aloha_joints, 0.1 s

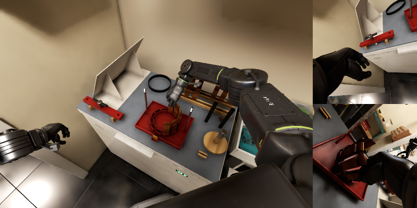R joints 70 34 -98 46 131 -80 -141, 543 -232 126, 17 20 -97, -72 70 2, 10, tips 12 25 104, 19 48 106, 5 48 106, -8 36 47, -18 35 43. L joints 93 71 -125 124 32 -44 72, 452 260 193, 0 0 -100, -98 18 0, 14, tips 12 -26 104, 20 -53 105, 6 -53 106, -9 -33 56, -18 -33 50. Torso joints 908. Base. Head -17 52. Camera 126 -21 721, 58 -18 -79, -29 -96 0
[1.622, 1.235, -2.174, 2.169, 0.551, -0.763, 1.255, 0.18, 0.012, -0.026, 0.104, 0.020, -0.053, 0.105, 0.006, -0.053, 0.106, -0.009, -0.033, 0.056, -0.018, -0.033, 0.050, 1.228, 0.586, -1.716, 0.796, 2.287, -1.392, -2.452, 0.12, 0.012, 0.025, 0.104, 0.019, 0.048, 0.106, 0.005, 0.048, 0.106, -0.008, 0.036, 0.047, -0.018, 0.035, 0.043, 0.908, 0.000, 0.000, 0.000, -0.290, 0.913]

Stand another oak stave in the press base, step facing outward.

[1.622, 1.235, -2.174, 2.170, 0.551, -0.764, 1.255, 0.18, 0.012, -0.025, 0.105, 0.020, -0.053, 0.105, 0.006, -0.052, 0.106, -0.009, -0.033, 0.056, -0.017, -0.033, 0.050, 1.223, 0.583, -1.714, 0.788, 2.286, -1.391, -2.458, 0.00, 0.013, 0.036, 0.101, 0.018, 0.042, 0.104, 0.005, 0.042, 0.103, -0.009, 0.035, 0.047, -0.018, 0.034, 0.043, 0.908, 0.000, 0.000, 0.000, -0.288, 0.913]
